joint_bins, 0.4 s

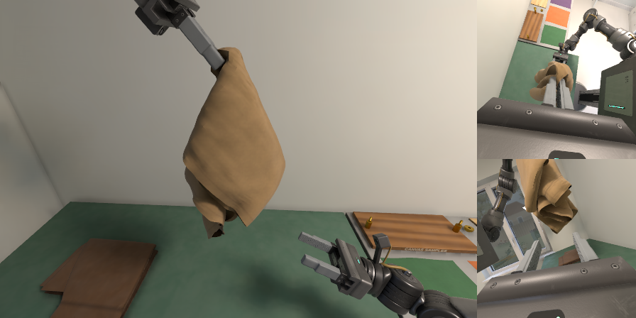R joints 68 51 -111 110 40 33 81, 477 -107 284, 13 94 32, 98 -8 -17, 62. L joints 146 23 -105 73 -61 66 85, 497 80 660, 2 -64 -77, -100 -4 0, 5. Torso joints 721. Base. Head 6 29. Camera 141 9 684, 87 9 -48, 10 -99 0

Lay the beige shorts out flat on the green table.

107 103 142 96 153 164 129 144 128 128 128 128 128 128 128 9 128 128 128 128 128 128
